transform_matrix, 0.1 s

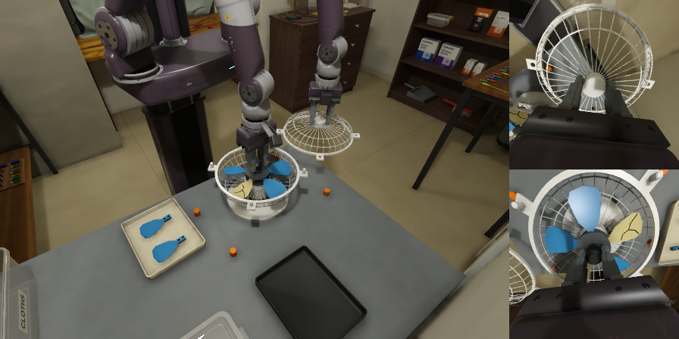R 391 -75 144, -1 0 -100, -11 -99 0, 29. L 393 222 146, -1 -1 -100, 79 61 -1, 41. Base. Camera 783 -473 632, -52 52 -68, 71 70 -2
right matrix: 0.994 -0.110 -0.008 0.391 -0.110 -0.994 0.000 -0.075 -0.008 0.001 -1.000 0.144; gripper: 0.029
left matrix: -0.613 0.790 -0.010 0.393 0.790 0.613 -0.005 0.222 0.002 -0.011 -1.000 0.146; gripper: 0.041
base: 0.000 0.000 0.000

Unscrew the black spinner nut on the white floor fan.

right matrix: 0.998 0.057 -0.009 0.390 0.057 -0.998 -0.002 -0.076 -0.009 0.001 -1.000 0.144; gripper: 0.000
left matrix: -0.613 0.790 -0.010 0.393 0.790 0.613 -0.004 0.223 0.003 -0.011 -1.000 0.147; gripper: 0.031
